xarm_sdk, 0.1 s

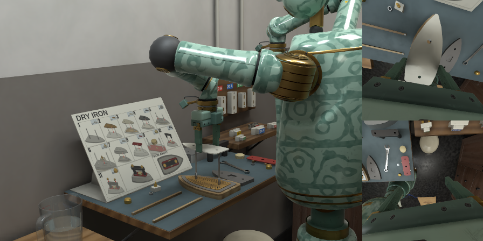R 299 -414 306, 0 0 -100, 0 -100 0, 110. L 373 59 151, 1 1 -100, -18 -98 -1, 80. Base. Camera -249 1285 525, 49 -84 -21, -87 -50 -3
right.set_servo_cartesian([298.6, -414.0, 306.1, 180.0, 0.2, 0.0])
right.set_gripper_position(850)
left.set_servo_cartesian([372.8, 58.6, 150.8, -179.6, -0.4, -10.5])
left.set_gripper_position(615)
base.move(0.0, 0.0, 0.0)

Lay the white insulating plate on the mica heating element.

right.set_servo_cartesian([298.6, -413.6, 306.2, 180.0, 0.1, 0.0])
left.set_servo_cartesian([370.5, 51.2, 145.3, -179.9, -0.4, -10.5])
left.set_gripper_position(579)
base.move(-0.1, 0.1, 0.0)
